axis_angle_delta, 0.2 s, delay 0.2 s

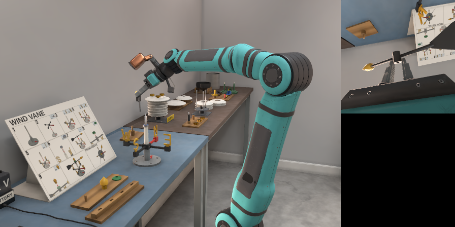R 579 -135 1068, 74 20 -65, -24 97 2, 20. Camera -247 1070 1340, 47 -85 -24, -88 -48 -1

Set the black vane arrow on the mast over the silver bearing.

position: -8.5 8.6 1.2; rotation: -0.04 -0.06 1.00 12.6; gripper: 0.0
